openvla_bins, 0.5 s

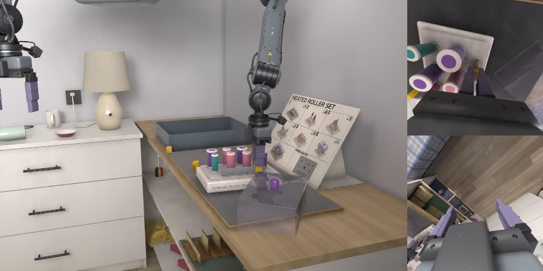R -473 -73 967, 1 97 24, -98 -4 21, 94. L 181 87 1276, 1 97 24, 23 23 -94, 12. Base. Camera 484, -1 -97 -24

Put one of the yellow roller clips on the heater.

128 128 128 128 128 128 255 128 132 129 127 128 128 72 128 128 128
